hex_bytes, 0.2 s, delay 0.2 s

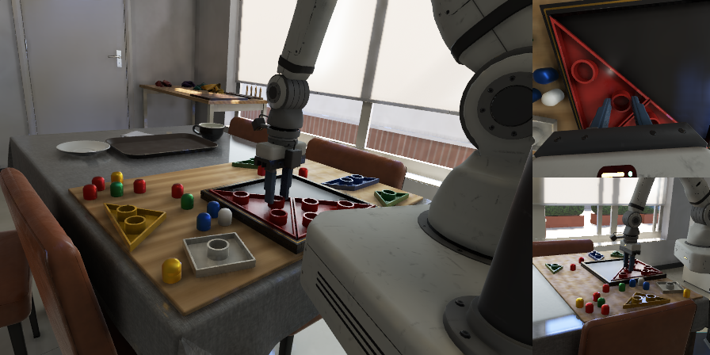R 48 273 698, 0 100 0, 73 0 69, 36. Camera 321, 3 32 95, 100 -9 0

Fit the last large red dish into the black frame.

800800800800800800885
